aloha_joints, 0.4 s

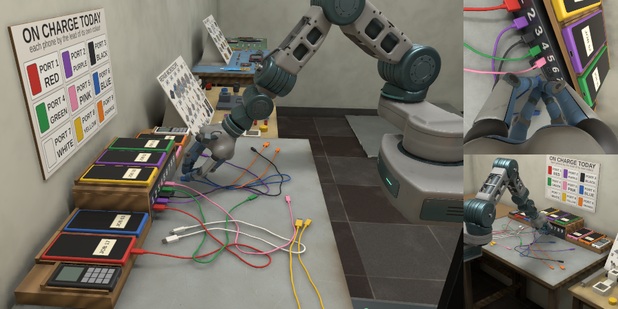R joints 75 -95 47 103 11 -11 86, 652 -31 57, 67 4 -74, 29 -94 21, 11, tips 0 -20 158, 7 0 159, 0 10 160, -8 0 159. Torso joints 594. Base. Camera 432 862 530, 11 -90 -42, -99 -12 0
[1.309, -1.652, 0.821, 1.791, 0.189, -0.185, 1.503, 0.07, 0.000, -0.020, 0.158, 0.007, 0.000, 0.159, 0.000, 0.010, 0.160, -0.008, 0.000, 0.159, 0.594, 0.000, 0.000, 0.000]

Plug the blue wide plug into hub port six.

[1.308, -1.637, 0.822, 1.784, 0.171, -0.176, 1.494, 0.00, 0.000, -0.006, 0.151, -0.015, 0.000, 0.145, 0.000, -0.014, 0.145, 0.013, 0.000, 0.146, 0.594, 0.000, 0.000, 0.000]
